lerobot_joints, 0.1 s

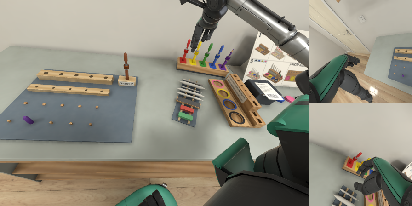R joints 101 85 -73 105 59 -89 64, 514 -502 987, 2 -2 -100, 66 -75 3, 23, tips 15 27 125, 24 66 125, 7 66 125, -10 41 66, -21 38 59. L joints 147 49 -79 82 84 -114 45, 484 287 1290, 0 0 -100, -95 -30 0, 96, tips 15 12 123, 21 -106 124, 4 -106 125, -13 -107 122, -28 -104 102. Torso joints 174. Base. Head -32 39. Camera 163 -46 1214, 50 -42 -76, -52 -84 11
{"right_j1.pos": 101.1, "right_j2.pos": 85.5, "right_j3.pos": -73.2, "right_j4.pos": 104.9, "right_j5.pos": 58.6, "right_j6.pos": -88.8, "right_j7.pos": 63.9, "right_grip.pos": 24, "right_thumb_x.pos": 15.1, "right_thumb_y.pos": 27.5, "right_thumb_z.pos": 124.6, "right_index_x.pos": 23.6, "right_index_y.pos": 65.8, "right_index_z.pos": 125.3, "right_middle_x.pos": 6.7, "right_middle_y.pos": 65.8, "right_middle_z.pos": 124.8, "right_ring_x.pos": -9.9, "right_ring_y.pos": 40.7, "right_ring_z.pos": 66.0, "right_little_x.pos": -21.0, "right_little_y.pos": 38.5, "right_little_z.pos": 59.1, "left_j1.pos": 147.0, "left_j2.pos": 48.7, "left_j3.pos": -78.9, "left_j4.pos": 81.9, "left_j5.pos": 84.1, "left_j6.pos": -114.0, "left_j7.pos": 45.0, "left_grip.pos": 100, "left_thumb_x.pos": 15.1, "left_thumb_y.pos": 12.0, "left_thumb_z.pos": 123.1, "left_index_x.pos": 21.1, "left_index_y.pos": -105.7, "left_index_z.pos": 124.2, "left_middle_x.pos": 4.0, "left_middle_y.pos": -106.2, "left_middle_z.pos": 125.3, "left_ring_x.pos": -12.5, "left_ring_y.pos": -106.9, "left_ring_z.pos": 121.5, "left_little_x.pos": -28.1, "left_little_y.pos": -104.4, "left_little_z.pos": 102.2, "t1.pos": 174.5, "forward.pos": 0.0, "left.pos": 0.0, "turn_left.pos": 0.0, "pan.pos": -32.4, "tilt.pos": 39.1}

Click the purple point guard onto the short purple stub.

{"right_j1.pos": 106.6, "right_j2.pos": 82.6, "right_j3.pos": -79.7, "right_j4.pos": 111.1, "right_j5.pos": 59.6, "right_j6.pos": -90.8, "right_j7.pos": 69.4, "right_grip.pos": 24, "right_thumb_x.pos": 15.2, "right_thumb_y.pos": 26.7, "right_thumb_z.pos": 124.2, "right_index_x.pos": 23.6, "right_index_y.pos": 65.8, "right_index_z.pos": 125.3, "right_middle_x.pos": 6.6, "right_middle_y.pos": 65.9, "right_middle_z.pos": 124.8, "right_ring_x.pos": -9.9, "right_ring_y.pos": 40.7, "right_ring_z.pos": 65.7, "right_little_x.pos": -20.7, "right_little_y.pos": 38.5, "right_little_z.pos": 59.2, "left_j1.pos": 146.9, "left_j2.pos": 48.8, "left_j3.pos": -78.9, "left_j4.pos": 82.1, "left_j5.pos": 84.1, "left_j6.pos": -114.0, "left_j7.pos": 45.1, "left_grip.pos": 100, "left_thumb_x.pos": 15.0, "left_thumb_y.pos": 12.0, "left_thumb_z.pos": 123.1, "left_index_x.pos": 21.1, "left_index_y.pos": -105.7, "left_index_z.pos": 124.2, "left_middle_x.pos": 4.0, "left_middle_y.pos": -106.2, "left_middle_z.pos": 125.3, "left_ring_x.pos": -12.5, "left_ring_y.pos": -106.9, "left_ring_z.pos": 121.5, "left_little_x.pos": -28.1, "left_little_y.pos": -104.4, "left_little_z.pos": 102.2, "t1.pos": 174.8, "forward.pos": 0.0, "left.pos": -0.1, "turn_left.pos": 0.0, "pan.pos": -32.4, "tilt.pos": 39.0}
